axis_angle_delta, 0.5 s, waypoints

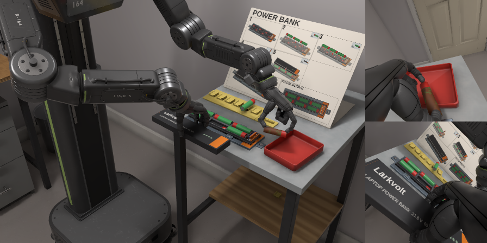R 456 19 88, 0 0 -100, 0 100 0, 52, tips 12 8 105, 17 72 105, 3 72 105, -11 73 102, -23 67 91. L 626 197 68, 9 -35 -93, -95 -32 2, 36, tips 13 -6 97, 13 -73 97, 5 -37 53, -8 -36 47, -18 -35 43. Base. Camera 1063 -642 708, -57 60 -56, 73 68 -2

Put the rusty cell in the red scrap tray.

right position: 0.0 0.0 0.0; gripper: 3.7; thumb: 0.2 3.7 -1.0; index: 0.0 -2.2 -0.3; middle: 0.1 -1.3 -0.2; ring: 0.1 -0.6 0.0; little: 0.0 0.0 0.0
left position: 6.2 1.1 -1.1; rotation: 0.49 -0.02 0.87 7.6; gripper: 2.2; thumb: 0.0 -0.7 -0.1; index: 0.0 0.8 -0.1; middle: 0.0 0.0 0.0; ring: 0.0 0.1 0.0; little: 0.0 0.0 0.0
base: 0.0 0.0 0.0
